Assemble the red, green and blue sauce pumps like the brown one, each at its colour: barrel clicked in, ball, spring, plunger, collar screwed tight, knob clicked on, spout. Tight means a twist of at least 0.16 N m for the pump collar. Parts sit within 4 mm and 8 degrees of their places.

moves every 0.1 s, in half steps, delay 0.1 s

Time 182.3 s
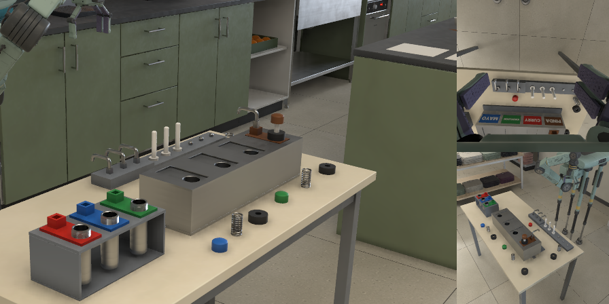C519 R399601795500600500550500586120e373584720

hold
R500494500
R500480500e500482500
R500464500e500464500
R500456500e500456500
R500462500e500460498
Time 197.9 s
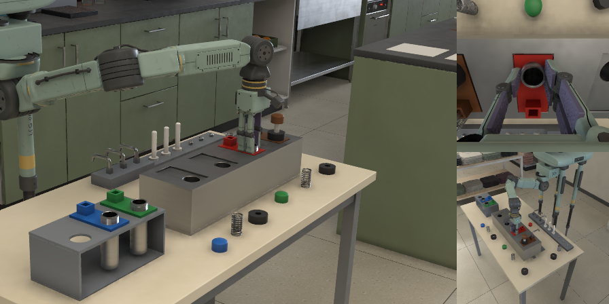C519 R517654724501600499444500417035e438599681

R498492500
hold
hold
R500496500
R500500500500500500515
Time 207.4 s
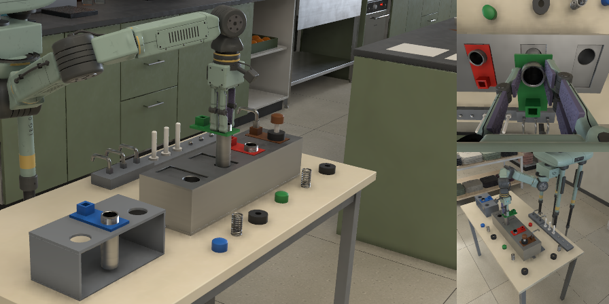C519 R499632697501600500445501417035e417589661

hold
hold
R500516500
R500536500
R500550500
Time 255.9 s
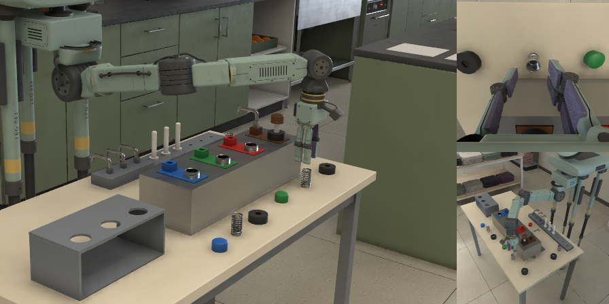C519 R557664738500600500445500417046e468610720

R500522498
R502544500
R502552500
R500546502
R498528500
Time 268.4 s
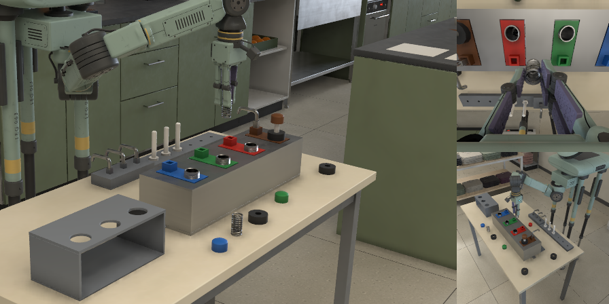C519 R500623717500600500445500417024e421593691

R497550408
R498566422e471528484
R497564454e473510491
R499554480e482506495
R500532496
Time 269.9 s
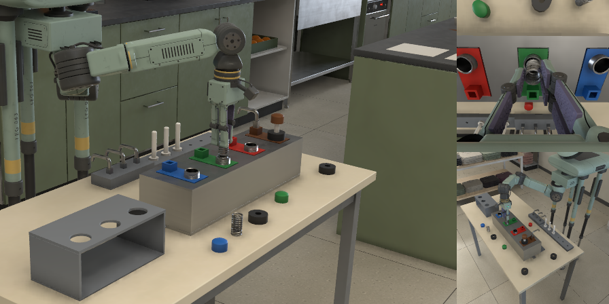C519 R499642697500600500444500417024e412601686

hold
hold
hold
R500512500
R500524500
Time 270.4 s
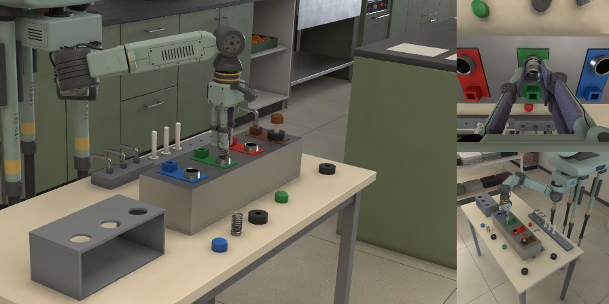C519 R499643697500600500444500417024e412601686

R500530500
R500526500500500500512
R500516500
hold
hold
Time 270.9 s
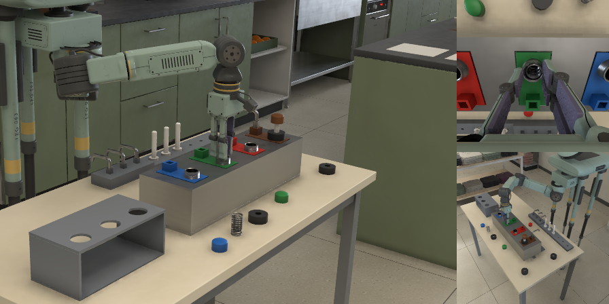C519 R499650697500600500444500417032e411604685

hold
hold
hold
hold
R502480492
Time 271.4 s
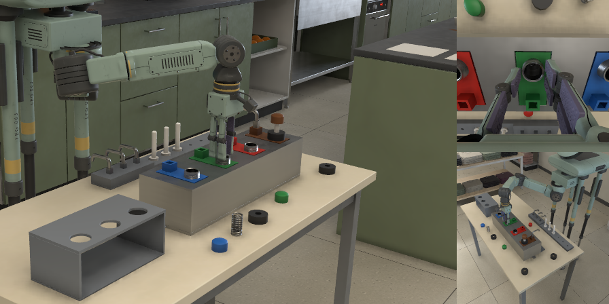C519 R499649697500600500445500417036e411604685

R505464480500500500509
R511474449
R519494419
R523512403
R523520403
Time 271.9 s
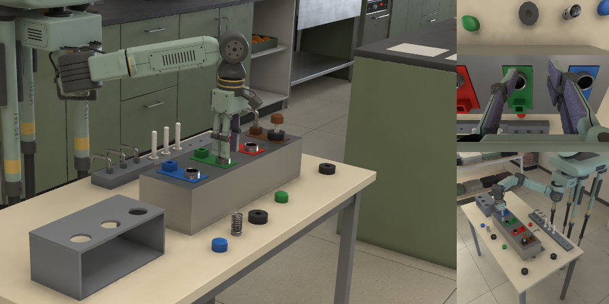C519 R502645684500600500445500417045e414603686

R523528403
R521536407
R519552415
R516562431
R512560457
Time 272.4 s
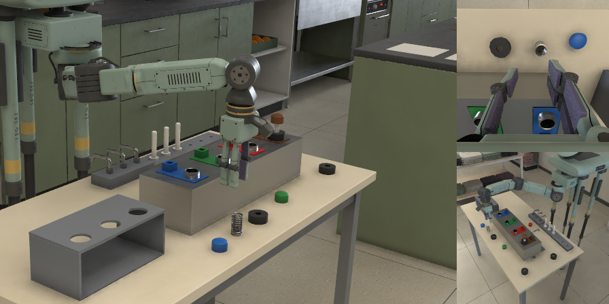C519 R508655660499600501444500417045e423608687

R507550480
R502530494
R500512498
hold
hold
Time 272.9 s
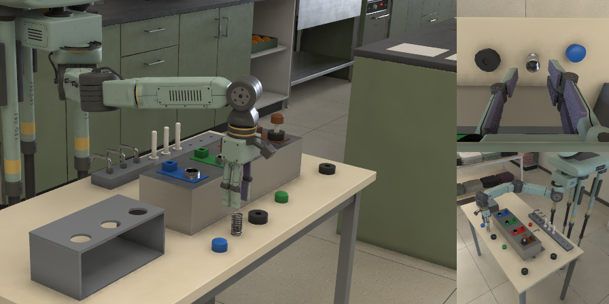C519 R509664655500600500445500417045e425614686

R502522502
R502544502
R500554500
R500546500
R500526500
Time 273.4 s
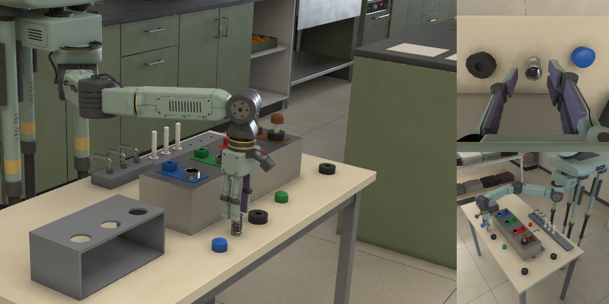C519 R509672655500600500444500417045e424617685

hold
hold
R500498500500500500474
hold
hold
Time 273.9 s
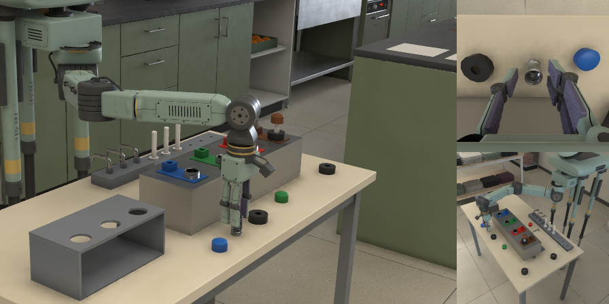C519 R509674655500600500444500417043e424619685

hold
hold
hold
hold
hold
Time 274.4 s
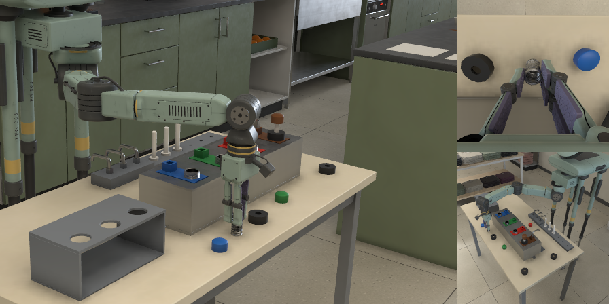C519 R509674655500600500444500417025e424619685

hold
hold
R500480500
R500456502
R496430502
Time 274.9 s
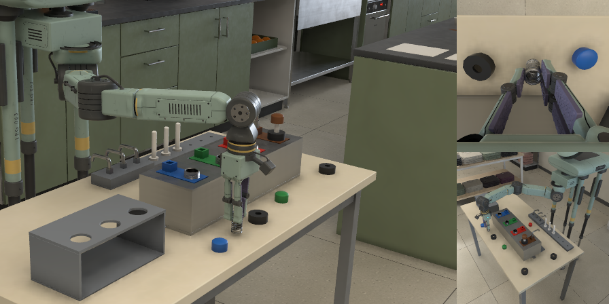C519 R509671655500600500444500417024e424618685

R492414504
R484404507
R477404511
R465414518
R453422525
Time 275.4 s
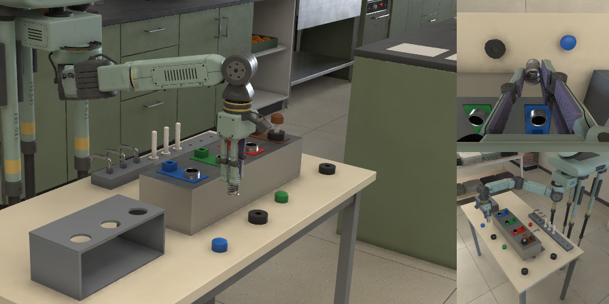C519 R505648658500600500444500417024e422607687

R438436534
R424452540
R418476543502500500500e411494489
R424498540
R448520529
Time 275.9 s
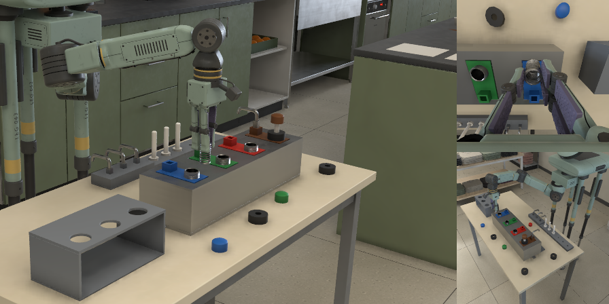C519 R487635667501600499445500417024e403599685

R473532516
R492526504
hold
hold
R500500502
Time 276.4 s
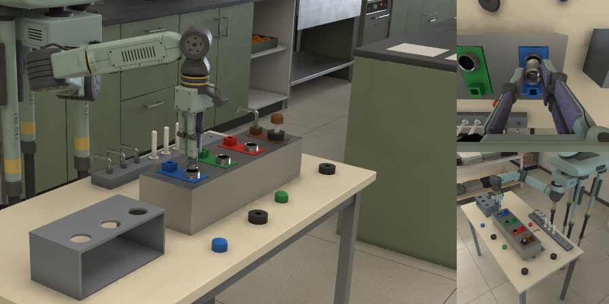C519 R481640670500600500445500417024e395602684

hold
R500504500
R498508498
R498510498
R500510498
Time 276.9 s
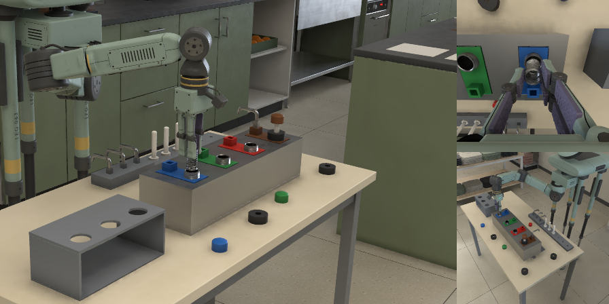C519 R481641670500600500445500417024e394602684

R502512500
R500510500
hold
hold
hold
